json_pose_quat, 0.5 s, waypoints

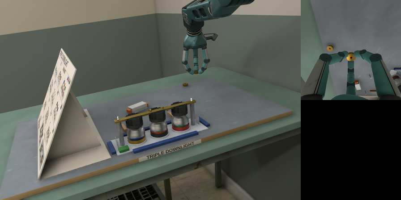R 677 38 928, 0 0 -100, -94 35 0, 18, tips 0 -17 152, 16 9 152, -16 9 152. Base. Camera -315 391 1219, 92 -14 -36, -19 -97 -11
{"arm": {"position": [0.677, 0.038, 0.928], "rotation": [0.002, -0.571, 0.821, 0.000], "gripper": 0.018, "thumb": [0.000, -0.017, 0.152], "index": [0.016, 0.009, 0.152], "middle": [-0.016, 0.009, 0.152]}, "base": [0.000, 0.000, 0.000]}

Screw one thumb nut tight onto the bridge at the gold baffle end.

{"arm": {"position": [0.677, 0.038, 0.959], "gripper": 0.004, "thumb": [0.000, -0.006, 0.147], "index": [0.002, 0.002, 0.145], "middle": [-0.002, 0.001, 0.145]}}
